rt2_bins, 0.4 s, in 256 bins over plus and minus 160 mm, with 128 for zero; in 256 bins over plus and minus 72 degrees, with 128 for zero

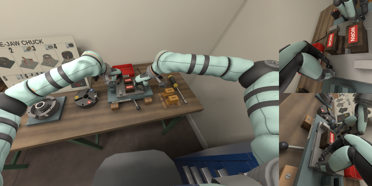R 475 -50 90, 0 -1 -100, 27 96 -1, 8, tips 13 25 105, 14 54 105, 6 38 53. L 531 73 91, 0 2 -100, -76 64 1, 9, tips 13 -24 104, 13 -56 106, 6 -36 57. Base. Camera 157 -8 487, 59 -7 -81, -9 -100 2

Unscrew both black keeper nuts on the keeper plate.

0 128 129 128 128 128 44 230 128 128 128 127 128 128 128 126 132 128 129 128 128 129 44 226 128 128 128 128 129 127 128 127 130 128 128 128
